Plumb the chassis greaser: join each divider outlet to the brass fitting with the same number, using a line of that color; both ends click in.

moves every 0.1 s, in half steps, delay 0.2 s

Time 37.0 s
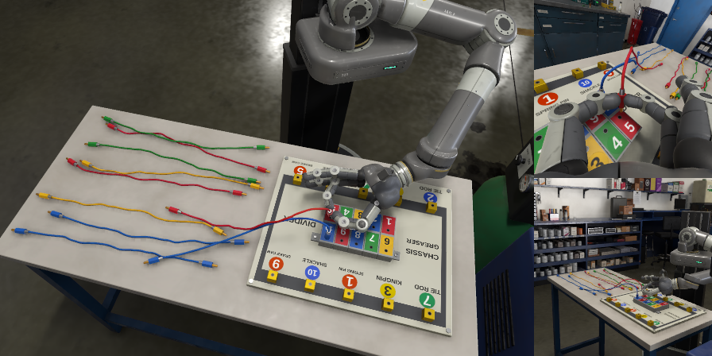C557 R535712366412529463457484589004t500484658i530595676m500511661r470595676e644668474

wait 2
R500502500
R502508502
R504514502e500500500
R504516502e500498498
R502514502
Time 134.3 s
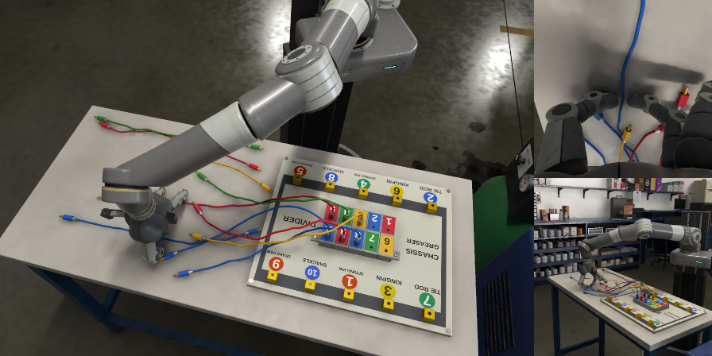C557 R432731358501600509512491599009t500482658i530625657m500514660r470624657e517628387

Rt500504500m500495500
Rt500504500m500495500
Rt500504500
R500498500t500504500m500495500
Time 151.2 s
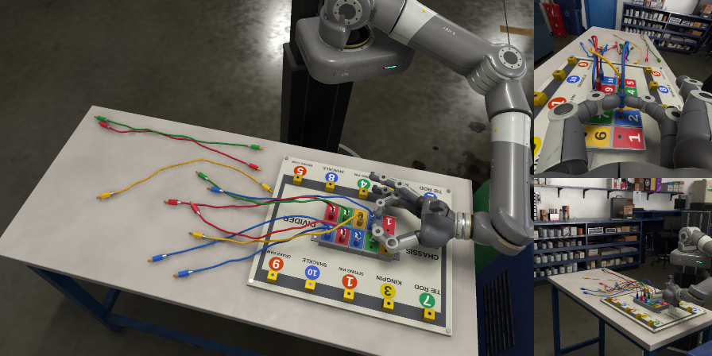C557 R560713361408529527525491596004t500484658i530595676m500511661r470595676e636667437

R502514500e499494494
R502512500e500496496
R502512502e500500500
R504506502
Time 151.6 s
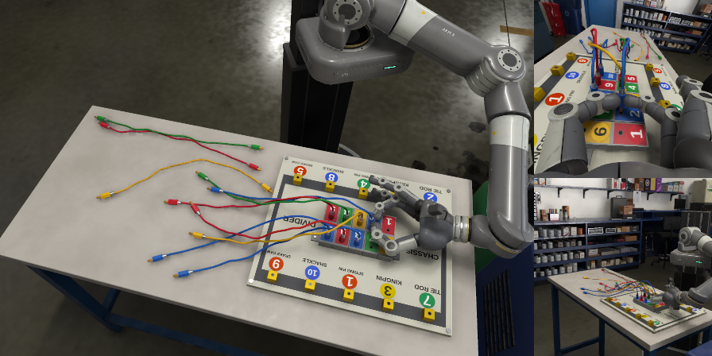C557 R561716361408529527525491596004t500484658i530595676m500511661r470595676e635667436

R506504499
R510504499500500500500
R512506501
R514508501
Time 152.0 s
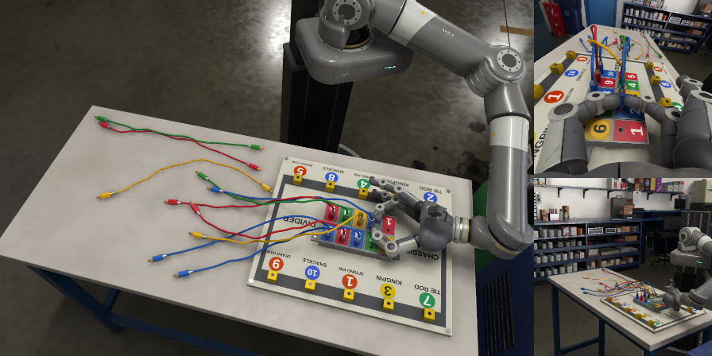C557 R561717361408529527526491596004t500484658i530595676m500511661r470595676e635667436

R514508501
hold
R508506499
hold
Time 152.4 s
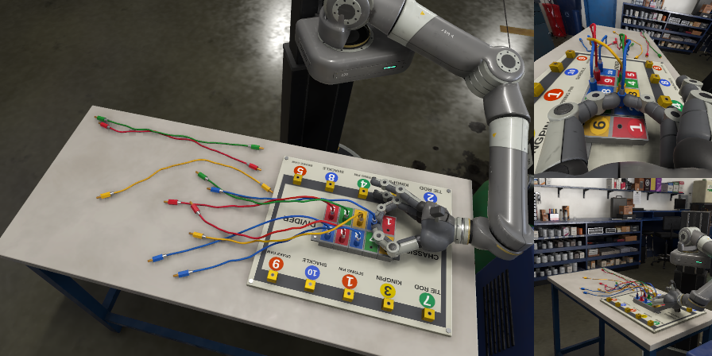C557 R562717361408528527526492596004t500483659i530595676m500510661r470595676e635668436

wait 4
R508508499
R508510499
R508510501
R508512501
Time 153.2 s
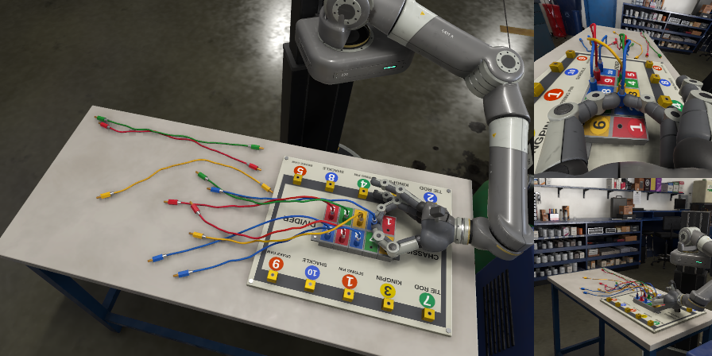C557 R562718361408528527526492596004t500483659i530595676m500511661r470595676e635668436

hold
hold
hold
R506504499
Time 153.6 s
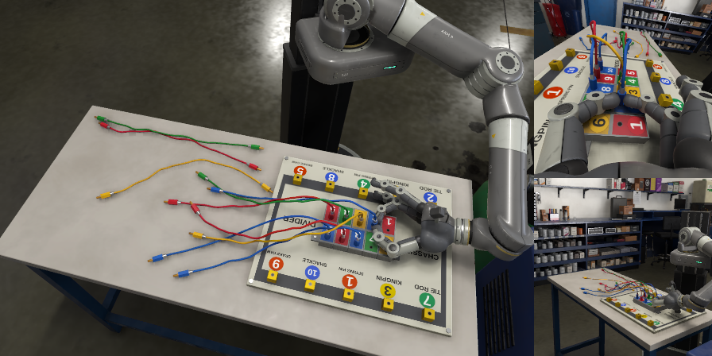C557 R563719361408528527525492596004t500483659i530595676m500511661r470595676e635668436

hold
hold
R504502500t500509494m500486491
R502500500t500500501m500499500
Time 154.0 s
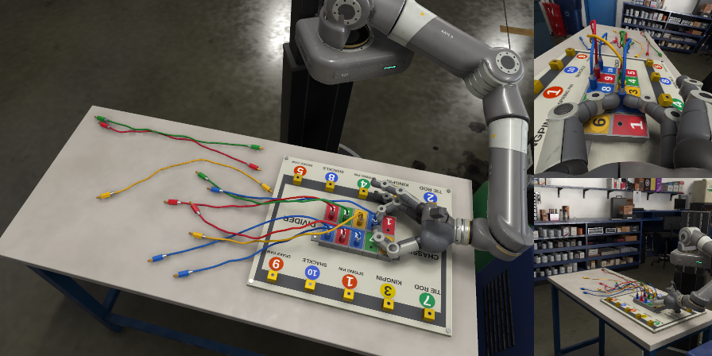C557 R563719361408529527525491596004t500483659i530595676m500511661r470595676e635668436

Rt500498500m500501500
Rt500497500m500503500
Rt500496499m500504499
R498498502t500495499i500508496m500507499r500509496
R498494502t500498499i500518490m500505499r500515492
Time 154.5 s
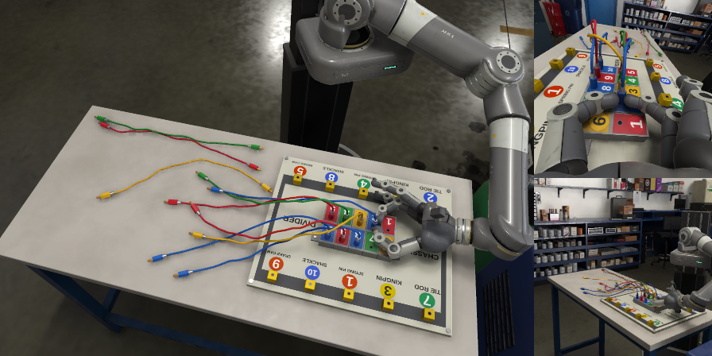C557 R563719361408529527525491596009t500480659i530595676m500513661r470595676e635668436

R498488500t500501499i500520488r500520488
R496480500i500518488r500517489
R496476500t500507499i500515489m500495500r500517487
R496480502r500511491
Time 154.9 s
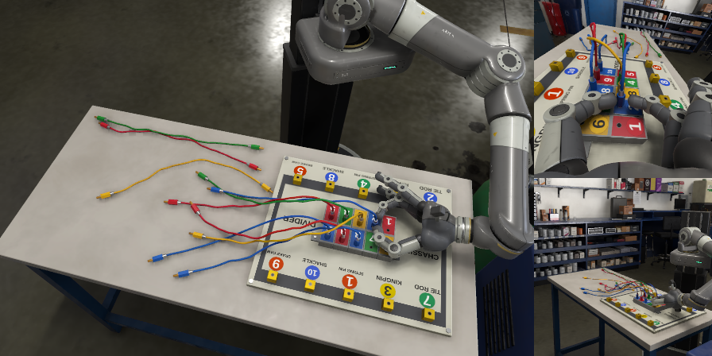C557 R562716362408529527525491596015t500479658i530615665m500518660r470613665e636667437

R496488500m500495500
R498494500t500499500m500495500r500503498
Rm500495500
Rm500495500
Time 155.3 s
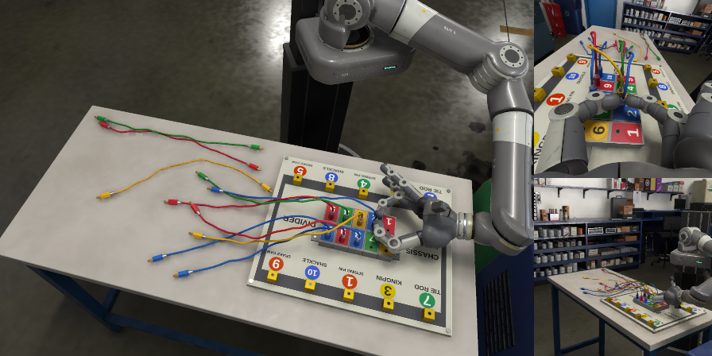C557 R562713362408529527525491596005t500484658i530624657m500512660r470624656e636665437

R498502500t500502499m500497498r500499501
R500508500t500508497i500497503m500490494r500494505
R504512500t500510495i500494505m500489492r500493506
R504516500t500508496i500493506m500491494r500493506
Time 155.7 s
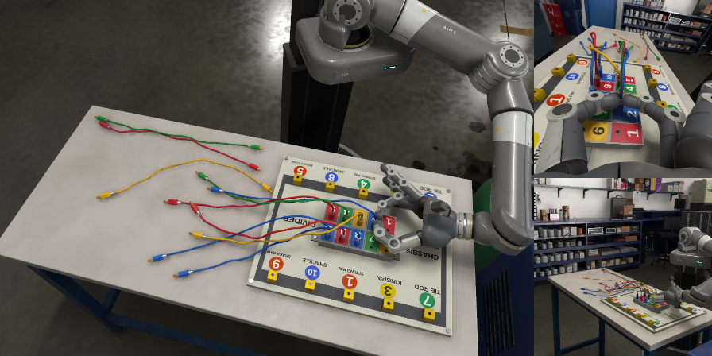C557 R562713362408529527525492596001t500483658i530623658m500508659r470622659e636666437

R504520502t500509496i500494505m500489494r500492506
R504524502t500509495i500494504m500488493r500492506
R502524502t500510495m500487493r500493505
R500524504i500496503m500486492r500494504
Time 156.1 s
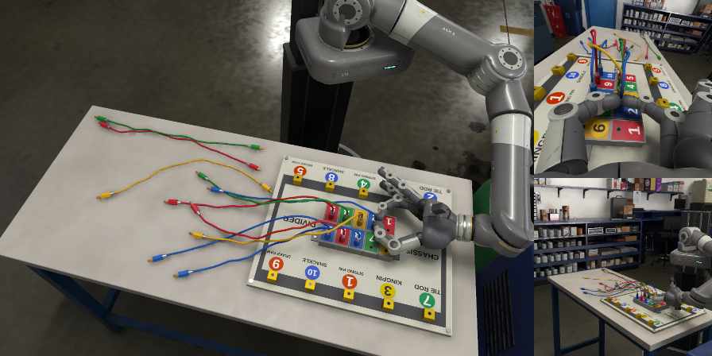C557 R562715361408528526525493596001t500484658i530615665m500509659r470613666e636667437

R501524506t500510495i500493504r500495503
R498524504t500511494i500493505m500485491r500496503
R498524500i500495503m500484490r500496502
Ri500496503m500483490r500496502
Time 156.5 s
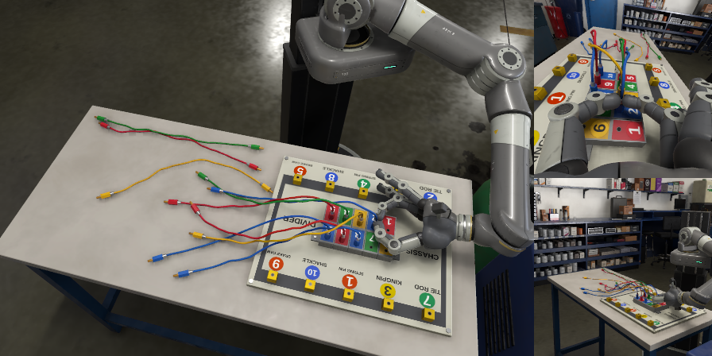C557 R562715361408528526525493597001t500485658i530608669m500509659r470608670e636667437

hold
R498524502t500512494i500496502m500481489r500498501
Rt500512493i500498501m500481488r500498501
hold
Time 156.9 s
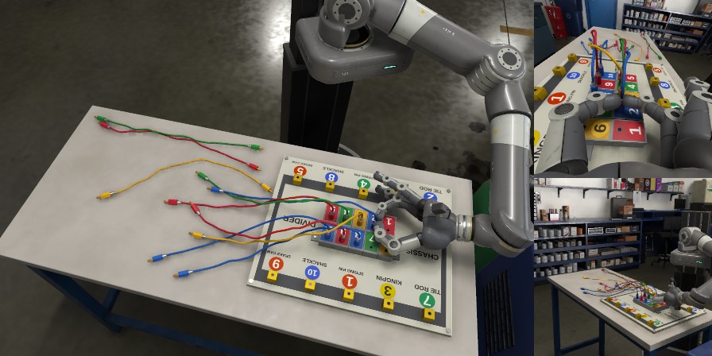C557 R562715361408528526525493597001t500485657i530604672m500509659r470603672e636667437

R498522502t500507495i500506496m500488492r500504498
R500520502t500498499i500515490m500501498r500513492
R502516502t500492500i500516489m500511500r500516489
R506508501t500490501i500515489m500513501r500516489
R518498498t500489503i500509493m500513502r500511491
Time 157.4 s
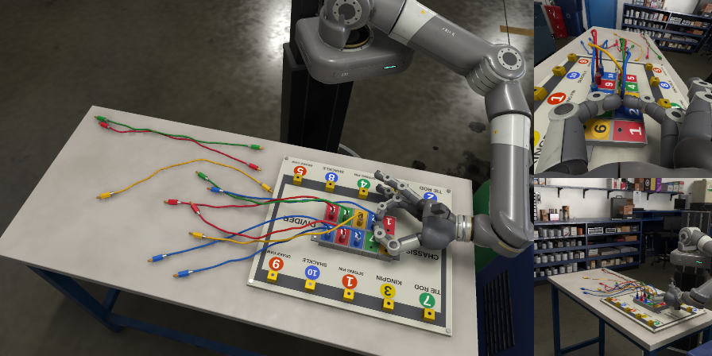C557 R562715361408528526525493596004t500484656i530616664m500511658r470613666e636667437

R525486493t500490503m500505501
R524462496500500496500t500495502r500503497
R518442502497502488500t500499500m500499500
R503426512494502477500t500502499
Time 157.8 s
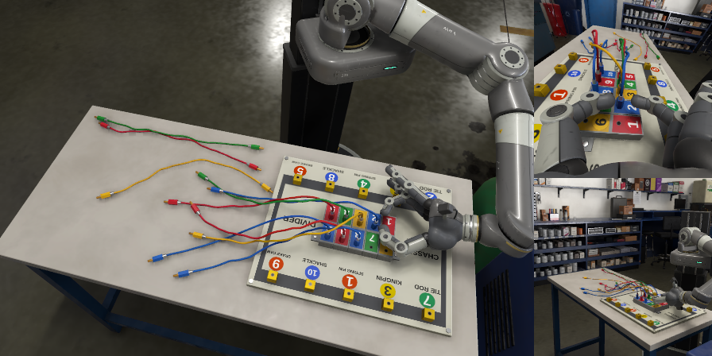C557 R566711361408530527525492596025t500474658i530623658m500523660r470624657e637663437

R482420524490502465500i500502498
R458424538487504451500t500502500
R439434550484506441500e507370531
R424450562482506440500e494378523
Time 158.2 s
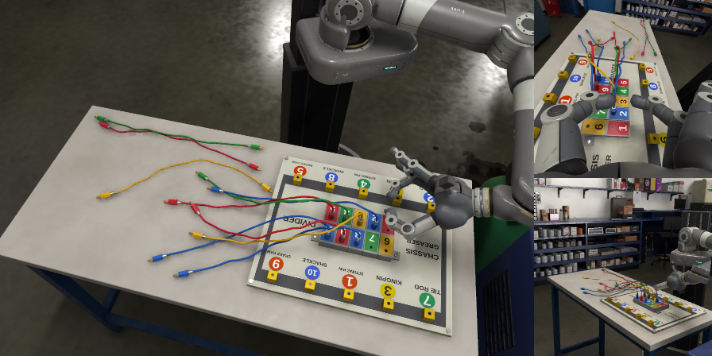C557 R561693367424560525525492596023t500476657i530623659m500522660r470624657e641641443

R415466573482506438500e487406509
R411476577482506438500e478436482
R409480578482506440500e465442453
R411486573484504445500e443418433
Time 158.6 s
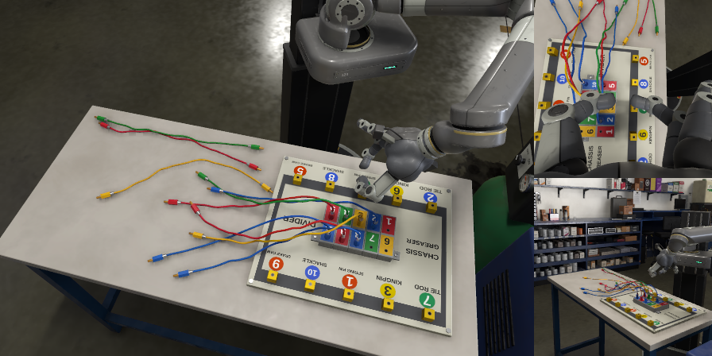C557 R546687381457589517525493596022t500476658i530623659m500522660r470624657e639619444

R415492571485504453500e419392430
R413498573488504463500
R409502578493502473500
R406506582496502484500
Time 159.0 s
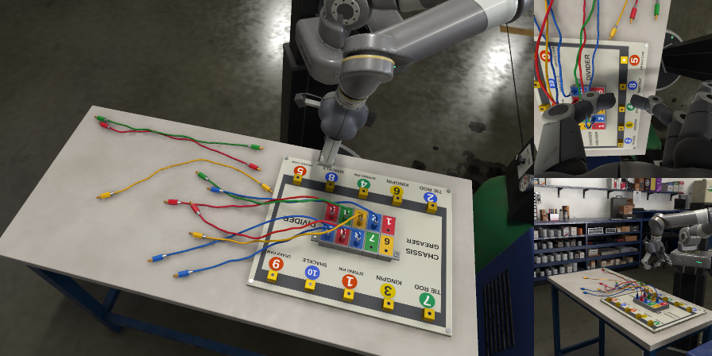C557 R527686397493600507526495596022t500476658i530623659m500522660r470624657e621597429

R406510582499502494500
R412518579502502500500
R415534575
R422554566
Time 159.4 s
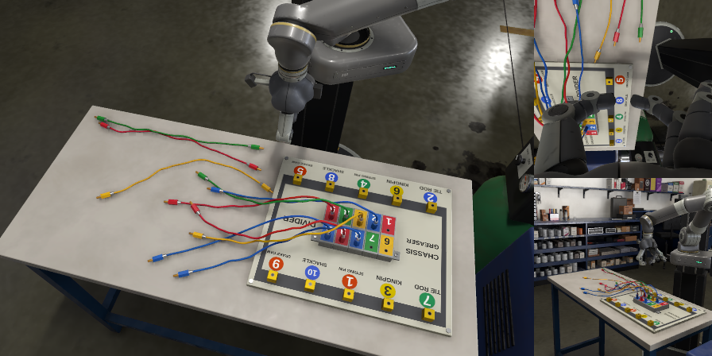C557 R505689417502600504527496596022t500476658i530623659m500522660r470624657e598584417

R433570557502502504500
R446580546
R459584534
R470580525
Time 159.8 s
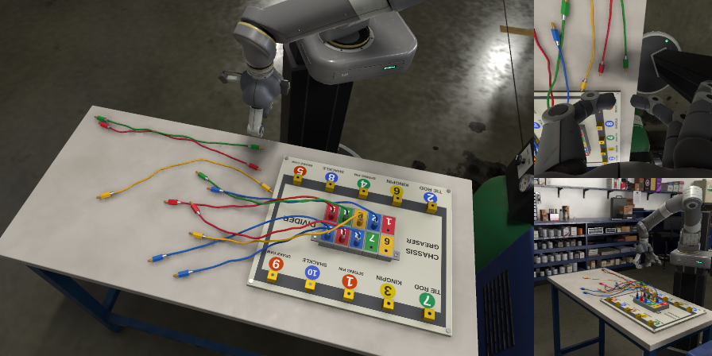C557 R492703428502600504528496596022t500476658i530623659m500522660r470624657e574584404

R483570514
R491554507
R496534504
R498518502
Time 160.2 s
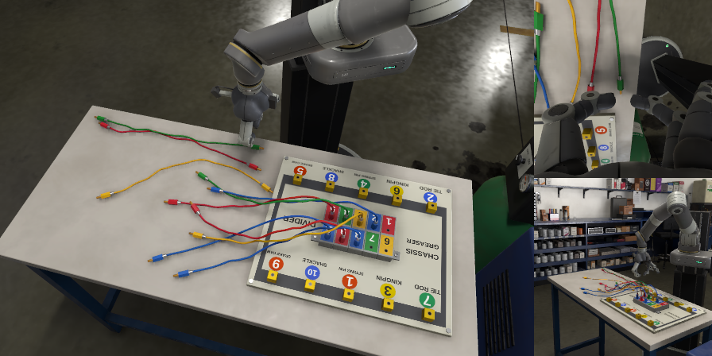C557 R488719432501600505528495596022t500476658i530623659m500522660r470624657e561592395

R498508500
R500504500
R500502500
hold
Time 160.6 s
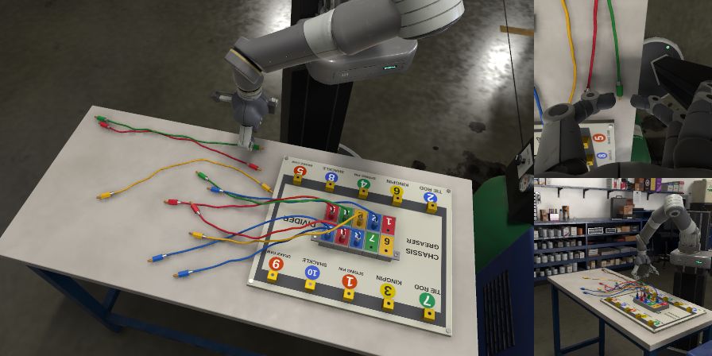C557 R488721432501600505528495596022t500476658i530623659m500522660r470624657e559594394

hold
R502514496500496498500
R502528496500490498500
R500538496500490500500
R502542498500494500500
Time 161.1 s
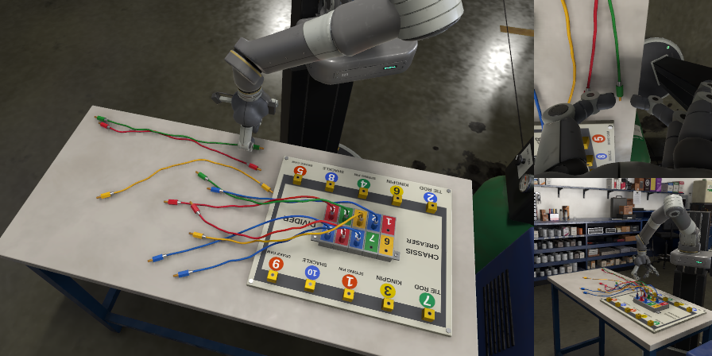C557 R488723432501600505526495596022t500476658i530623659m500522660r470624657e558596393

R502532500500496500500
R500518500
R500508500
hold
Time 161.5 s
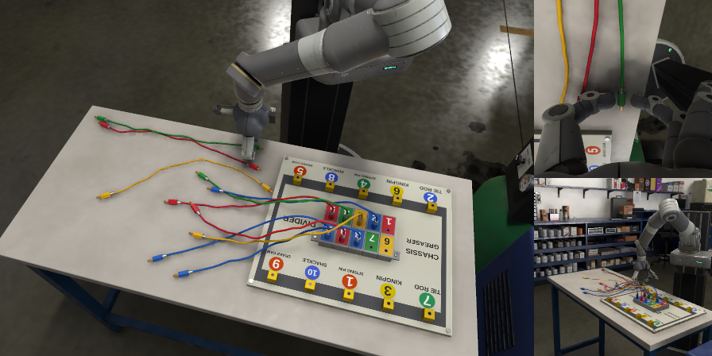C557 R488731431501600505521495598022t500476658i530623659m500522660r470624657e555601390

hold
Rt500503500i500502498m500496500
Rt500504500m500495500
Rt500504500
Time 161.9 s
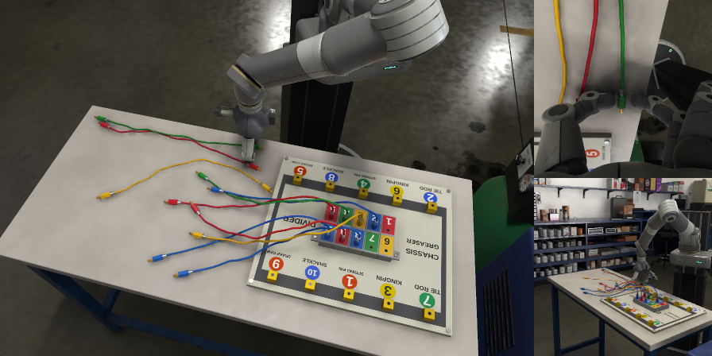C557 R488731431501600505521495598020t500477658i530623659m500520660r470624657e555601390

Rt500504500m500495500
Rt500503500m500495500
Rt500503500
Rt500504500m500495500
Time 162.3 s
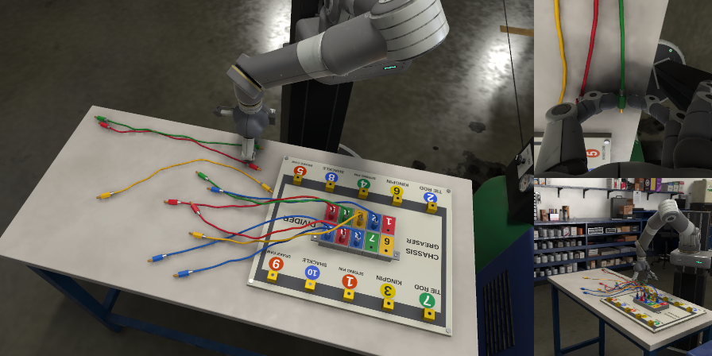C557 R488731431501600505521495598010t500481658i530622659m500514660r470624657e555601390

Rt500504500m500495500
Rt500500499m500499500
Rt500501498i500501499m500497497r500498502
Rt500502498i500499501m500496497r500496504
R500496500t500503498i500497502m500495497r500495505
